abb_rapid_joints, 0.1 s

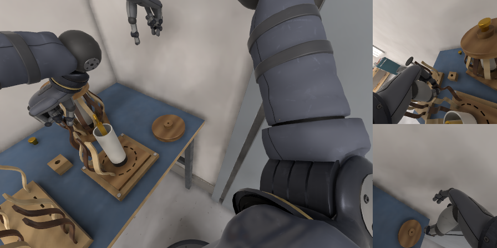R joints 129 26 -120 69 -91 102 -81, 625 -292 383, 0 0 -100, 34 -94 0, 72, tips 15 3 125, 24 90 126, 7 90 125, -10 40 66, -21 39 59. L joints 116 -1 -111 78 91 -107 134, 553 21 248, 4 8 -100, -43 -90 -9, 0, tips 15 -40 124, 17 -54 125, 7 -45 62, -10 -43 56, -22 -42 51. Torso joints 658. Base. Camera 113 -49 569, 53 -42 -73, -62 -79 0
T_ROB_R: MoveAbsJ [129.5,26.4,-120.4,68.5,-91.0,101.7,-81.4], vmax, fine, tool0;
T_ROB_R: g_MoveTo 71.6;
T_ROB_R: Set_thumb [14.6,3.3,124.5];
T_ROB_R: Set_index [24.1,89.8,125.6];
T_ROB_R: Set_middle [6.7,90.1,125.3];
T_ROB_R: Set_ring [-9.8,40.1,66.1];
T_ROB_R: Set_little [-21.0,38.5,59.4];
T_ROB_L: MoveAbsJ [116.0,-1.4,-111.2,77.8,91.3,-106.7,134.1], vmax, fine, tool0;
T_ROB_L: g_MoveTo 0.0;
T_ROB_L: Set_thumb [14.5,-39.9,124.2];
T_ROB_L: Set_index [16.6,-53.8,125.3];
T_ROB_L: Set_middle [6.7,-44.9,62.4];
T_ROB_L: Set_ring [-9.8,-42.6,55.8];
T_ROB_L: Set_little [-21.6,-41.6,50.9];
Set_torso [658.3];
Set_base [0.0,0.0,0.0];

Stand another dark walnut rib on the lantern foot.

T_ROB_R: MoveAbsJ [129.5,26.5,-120.4,68.6,-91.0,101.7,-81.4], vmax, fine, tool0;
T_ROB_R: Set_thumb [14.6,3.6,124.5];
T_ROB_R: Set_index [24.1,90.0,125.6];
T_ROB_R: Set_middle [6.7,90.3,125.3];
T_ROB_R: Set_ring [-9.8,40.1,66.0];
T_ROB_R: Set_little [-20.6,38.4,58.7];
T_ROB_L: MoveAbsJ [115.6,-2.5,-111.0,77.1,91.6,-107.1,134.8], vmax, fine, tool0;
T_ROB_L: Set_thumb [18.6,-58.0,117.2];
T_ROB_L: Set_index [20.0,-35.3,117.0];
T_ROB_L: Set_middle [6.7,-44.9,62.7];
T_ROB_L: Set_ring [-10.0,-42.2,56.1];
T_ROB_L: Set_little [-21.2,-41.7,51.2];
